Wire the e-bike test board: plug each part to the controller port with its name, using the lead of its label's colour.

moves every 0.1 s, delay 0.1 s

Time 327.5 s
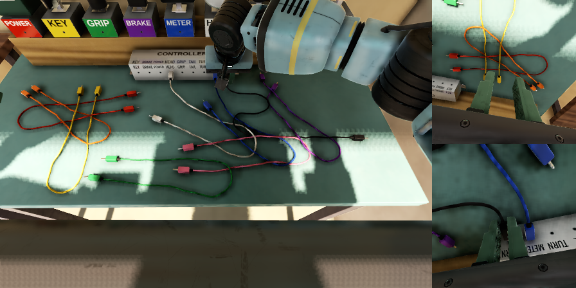C560 R511608362501595531400500501011e571546299 L401568312500595531400500502027e356537235 E500560

hold
hold
R500499505
R500499507
R500499509e495496501
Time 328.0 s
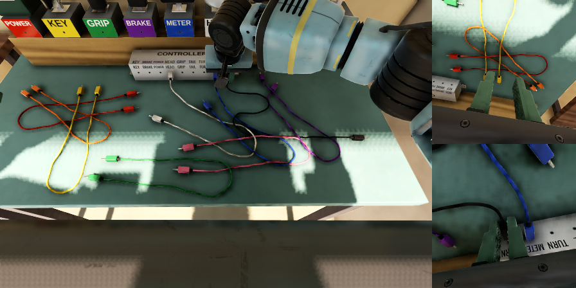C560 R511608363501595530400500501011e571546300 L401568312500595531400500502027e356537235 E500560

R500499512
R500499514
R500499517
R500499517
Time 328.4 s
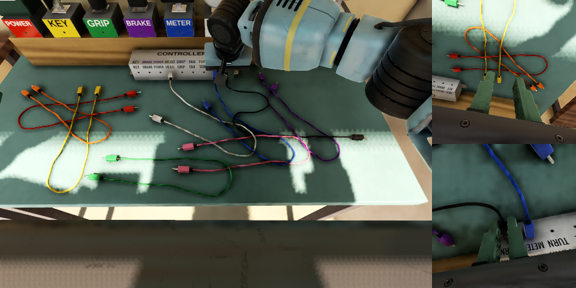C560 R510608365501596528400501501011e568546301 L401567312500595531400500502027e356537236 E500560

hold
hold
hold
R500500509
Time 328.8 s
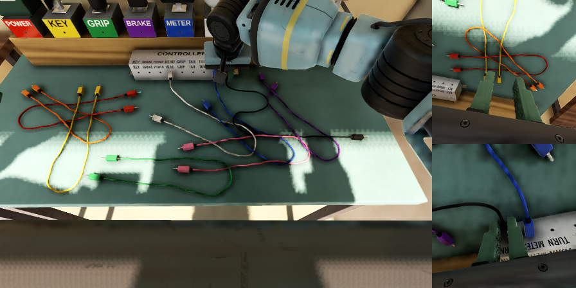C560 R510608365501596528400501501011e567546300 L401567312500595531400500502027e356537236 E500560

R500500504
R500499499
R500499496
hold
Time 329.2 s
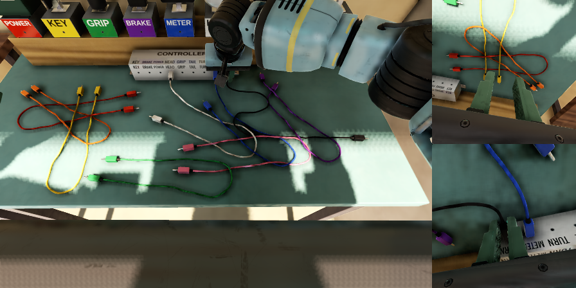C560 R511608364501595531400500501011e571545299 L401568312501595531400500502027e356537235 E500560

R499498496
hold
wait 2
R499497495499500500500
R499497497
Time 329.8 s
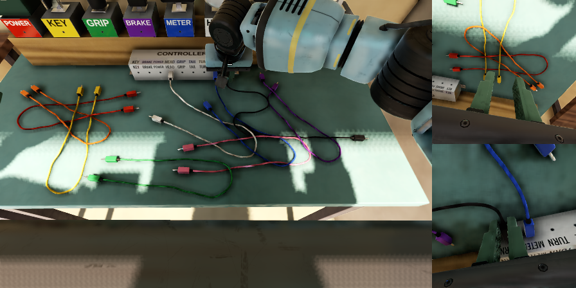C560 R511608364500595532400500501011e571545299 L401568312501595531400500502027e356537235 E500560

R499497500
R499497505
R499497509
hold
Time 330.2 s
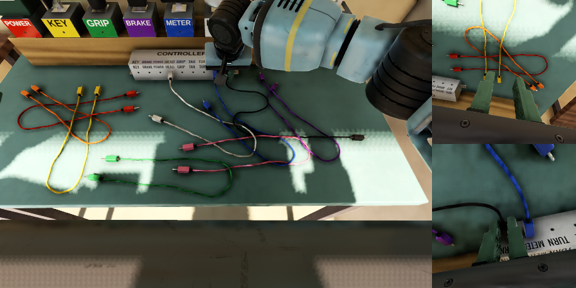C560 R510608365501596529400501501011e568546300 L401567312500595531400500502027e356537236 E500560

hold
hold
R499498504
R499498499
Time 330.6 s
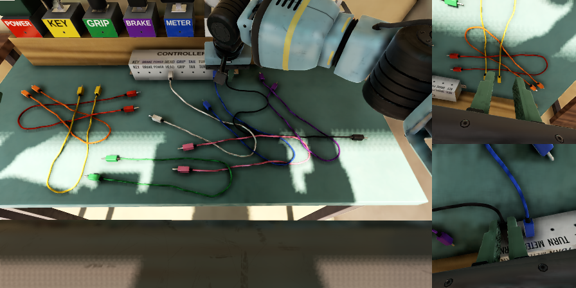C560 R510608365501596529400501501011e568546300 L401568312500595531400500502027e356537235 E500560

R499498495
R499498492
R499497491
hold
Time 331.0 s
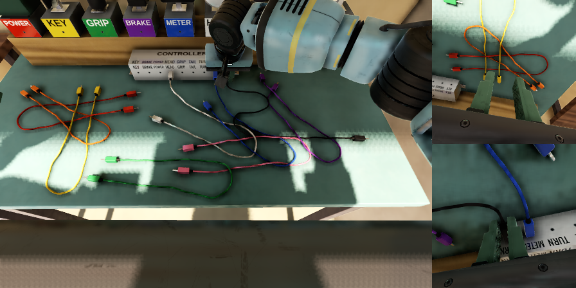C560 R511608363500595532400500501011e571546299 L401568312501595531400500502027e356537234 E500560

hold
R498499493
R498502495
R499502497
R499502500
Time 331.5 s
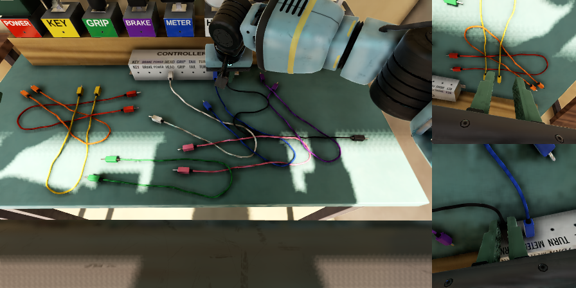C560 R511608364500595533400500501011e570546299 L401568312500595531400500502027e356537235 E500560

R499502504
R499502508
R499502509
hold
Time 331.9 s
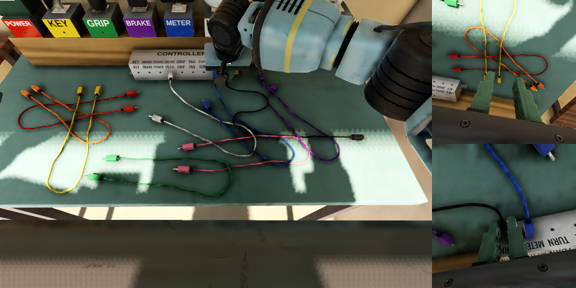C560 R510608365501595530400501501011e568547300 L401568312500595531400500502027e356537236 E500560

R500503509
Re499498500
hold
hold
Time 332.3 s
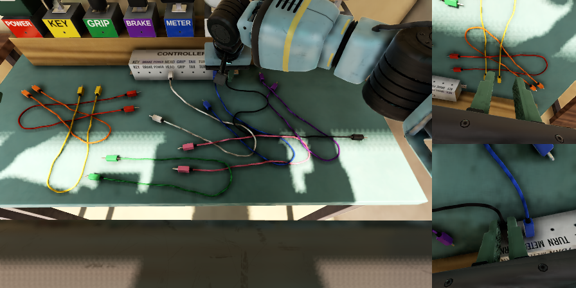C560 R510608365501596530400501501011e568546300 L401568312500595531400500502027e356537236 E500560

R499503504
R499503499
R499503495
R499502492
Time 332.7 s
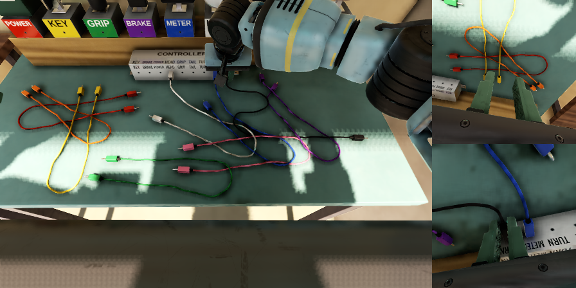C560 R511608364501595532400500502011e570545299 L401568312500595531400500502027e356537235 E500560

R499502491
hold
hold
R497500493
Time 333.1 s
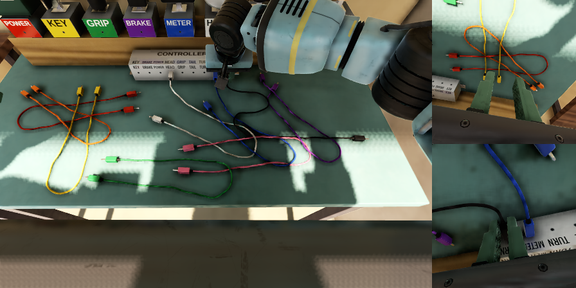C560 R511608364500594533400500501011e571546299 L401568312501595531400500502027e356537235 E500560

R496499495
R496498497
R496499500
R497499504
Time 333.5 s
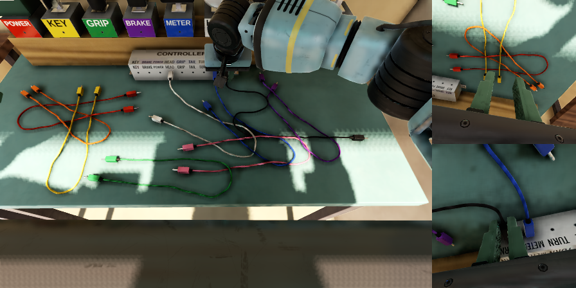C560 R510608364501595531400501502011e569546299 L401568312500595531400500502027e356537235 E500560

R497499508
R497499509
hold
R497500509
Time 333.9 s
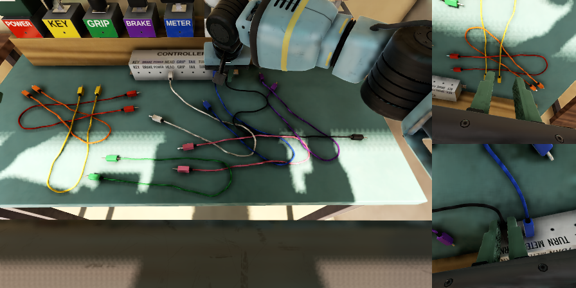C560 R510608365502596529400501502011e567546300 L401568312500595531400500502027e356537236 E500560

hold
R497500508
R497500504
R497500499
R496500495
R496499492
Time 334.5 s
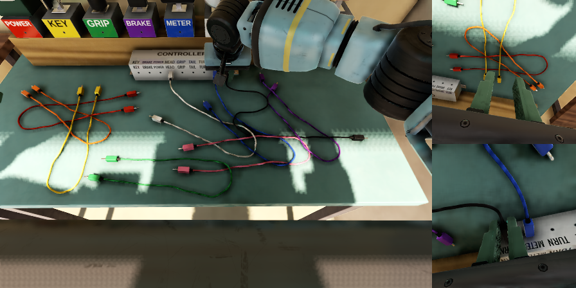C560 R510608364501595531400501502011e570546299 L401568312500595531400500502027e356537235 E500560

R496499491
hold
hold
R499499493
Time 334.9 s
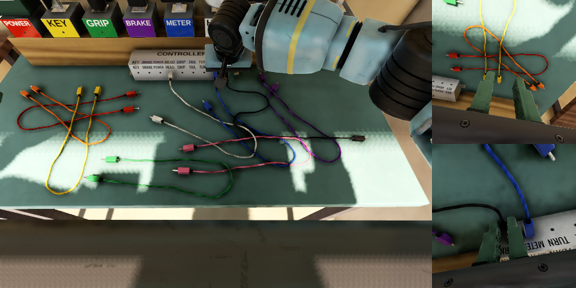C560 R511608364501595533400500502011e571546299 L401568312500595531400500502027e356537234 E500560

R501499495e503496500
R501499497
R501499500
R501499504
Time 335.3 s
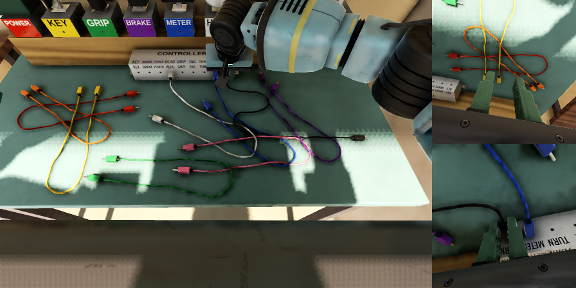C560 R511608364500595532400500501011e571545299 L401568312501595531400500502027e356537235 E500560

R501499508
R502499509
R502500509
hold
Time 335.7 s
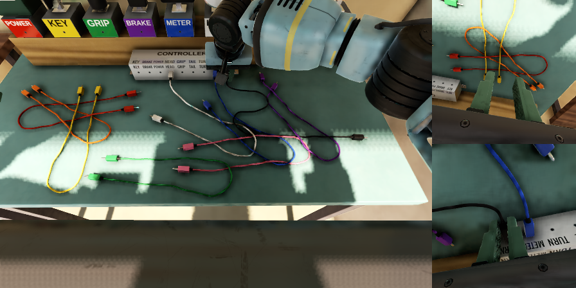C560 R511608365500596529400500500011e569545300 L401567312500595531400500502027e356537236 E500560

hold
R502500504
R502500499
R501500495
R501499492
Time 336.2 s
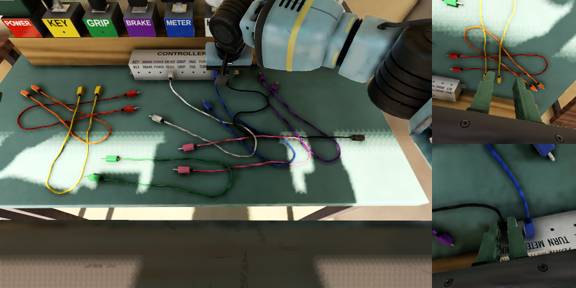C560 R511608364500595530400500501011e570545299 L401568312501595531400500502027e356537235 E500560

R501499491
hold
hold
R501499501500501499500
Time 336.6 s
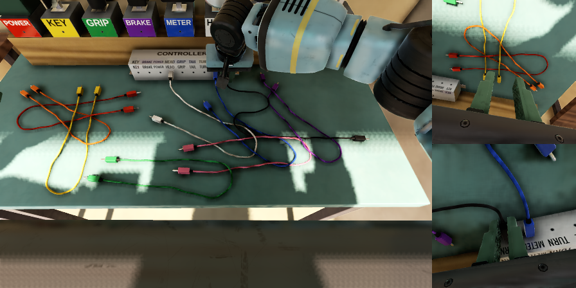C560 R511608363500595533400499500011e572545299 L401568312501595531400500502027e357537234 E500560

R501500509501501499500
R502501513
R502501515503500500500
R502501515
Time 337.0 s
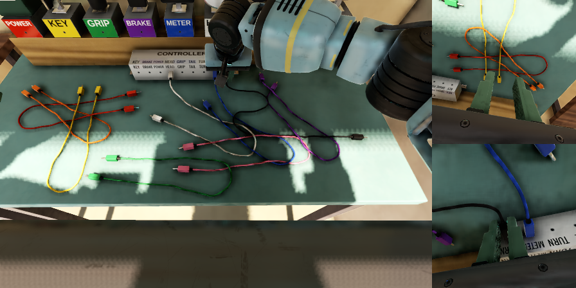C560 R510608366501595531400500501011e569546300 L401567312500595531400500502027e356537236 E500560

R502501514
R502501509502500500500
R502500504501500500500
R502500503
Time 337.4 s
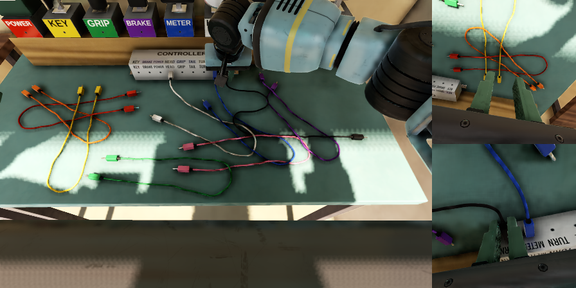C560 R511608365501595531400501501011e570546300 L401567312500595531400500502027e356537236 E500560

hold
hold
R501500501
R501500499501501500510
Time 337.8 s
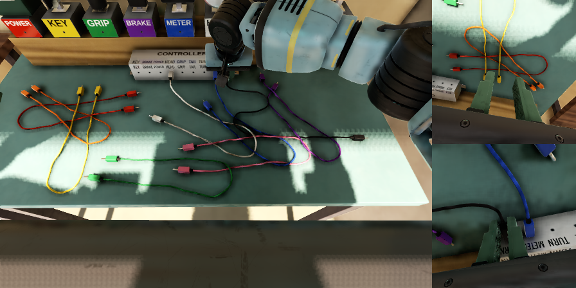C560 R511608365501595531400501500011e570546300 L401568312501595531400500502027e356537235 E500560

R501500499500501500509
R501500499500500500500e501496500
hold
hold
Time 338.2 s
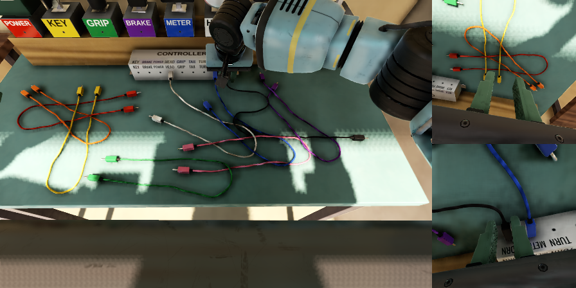C560 R511608364501595532400501501020e571545299 L401568312500595531400500502027e356537235 E500560

R499501499
hold
hold
hold
R500500505499500500500
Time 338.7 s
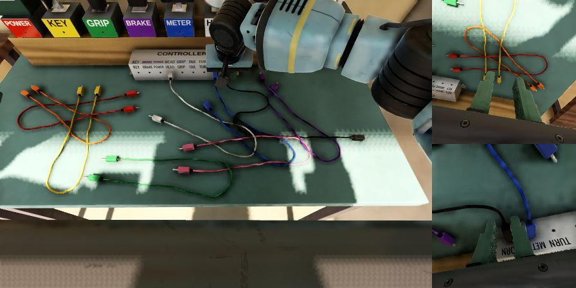C560 R511608364501595532400501501020e571545299 L401568312500595531400500502027e356537235 E500560

R500500508498500500480
R500500506
hold
hold
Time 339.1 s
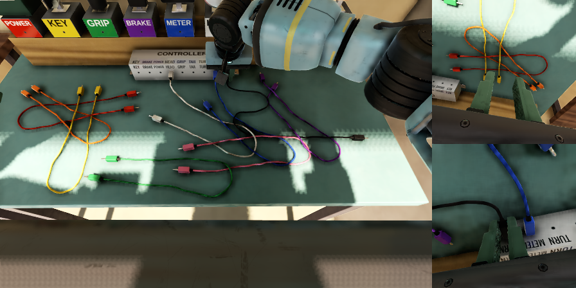C560 R511608366501595530400500501011e568545300 L401568312500595531400500502027e356537235 E500560

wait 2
R501501508502500500500
R501501514504500500500
R502502518505500500500
R502502521
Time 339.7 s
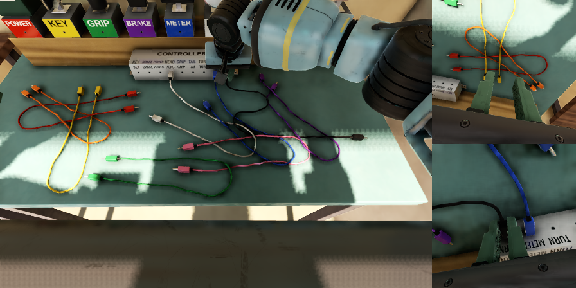C560 R510608367501595530400501501011e567546301 L401567312500595531400500502027e356537236 E500560

R502502521
R502502518
R502501510504500501500
R502501503502500501500
